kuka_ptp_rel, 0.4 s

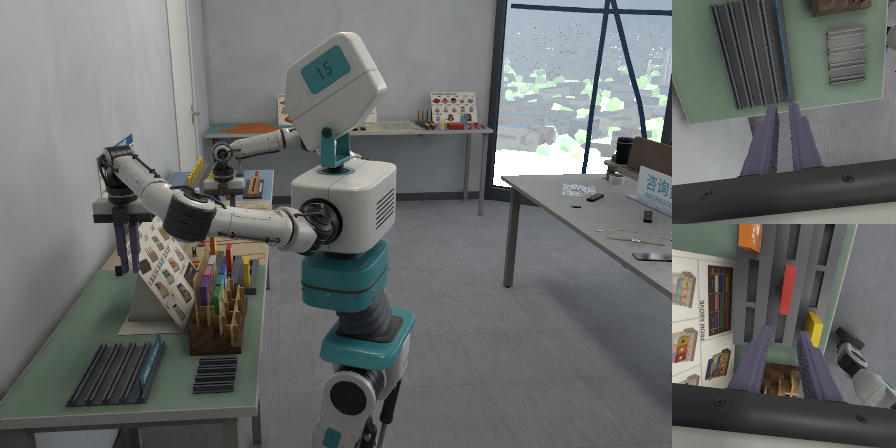R joints 114 34 -121 73 -65 80 -83, 559 -257 215, -1 1 -100, -91 -42 0, 33. L joints 128 61 -111 93 108 -101 -35, 451 370 322, 1 -1 -100, -91 -42 -1, 14. Torso joints 393. Base. Camera -471 1466 864, 33 -89 -31, -94 -34 0

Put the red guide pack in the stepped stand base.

R: PTP_REL {A1 -5.56, A2 0.97, A3 -0.62, A4 -6.33, A5 -1.56, A6 -2.77, A7 -6.49}
L: PTP_REL {A1 0.01, A2 0.06, A3 0.00, A4 0.07, A5 -0.01, A6 0.01, A7 0.02}
